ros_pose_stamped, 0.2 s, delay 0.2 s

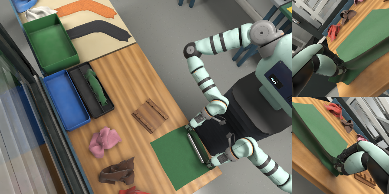R 419 -78 843, 15 0 -99, 99 -1 15, 0, tips 13 37 103, 18 45 105, 4 44 104. L 440 111 858, 15 0 -99, -99 2 -15, 0, tips 11 -37 104, 17 -43 106, 4 -41 106. Base. Camera 854 40 1938, -27 -31 -91, -86 49 8
right_pose: {position: {x: 0.4191, y: -0.0780, z: 0.8426}, orientation: {x: 0.709, y: 0.701, z: 0.053, w: 0.055}}
right_gripper: {position: 0.0000}
right_thumb: {thumb_x: 0.0132, thumb_y: 0.0374, thumb_z: 0.1026}
right_index: {index_x: 0.0183, index_y: 0.0447, index_z: 0.1049}
right_middle: {middle_x: 0.0039, middle_y: 0.0443, middle_z: 0.1038}
left_pose: {position: {x: 0.4403, y: 0.1109, z: 0.8577}, orientation: {x: -0.697, y: 0.713, z: -0.055, w: 0.053}}
left_gripper: {position: 0.0000}
left_thumb: {thumb_x: 0.0109, thumb_y: -0.0367, thumb_z: 0.1040}
left_index: {index_x: 0.0171, index_y: -0.0427, index_z: 0.1056}
left_middle: {middle_x: 0.0041, middle_y: -0.0414, middle_z: 0.1056}
base: {forward: 0.0000, left: 0.0000, turn_left: 0.000}

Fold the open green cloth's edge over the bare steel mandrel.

right_pose: {position: {x: 0.4309, y: -0.0790, z: 0.8373}, orientation: {x: 0.711, y: 0.703, z: -0.018, w: -0.013}}
right_thumb: {thumb_x: 0.0145, thumb_y: 0.0496, thumb_z: 0.0973}
right_index: {index_x: 0.0169, index_y: 0.0343, index_z: 0.1005}
right_middle: {middle_x: 0.0039, middle_y: 0.0403, middle_z: 0.1018}
left_pose: {position: {x: 0.4603, y: 0.1106, z: 0.8496}, orientation: {x: -0.699, y: 0.714, z: 0.017, w: -0.018}}
left_thumb: {thumb_x: 0.0148, thumb_y: -0.0553, thumb_z: 0.0952}
left_index: {index_x: 0.0162, index_y: -0.0282, index_z: 0.0993}
left_middle: {middle_x: 0.0041, middle_y: -0.0343, middle_z: 0.1017}
base: {forward: 0.0000, left: 0.0002, turn_left: 0.000}
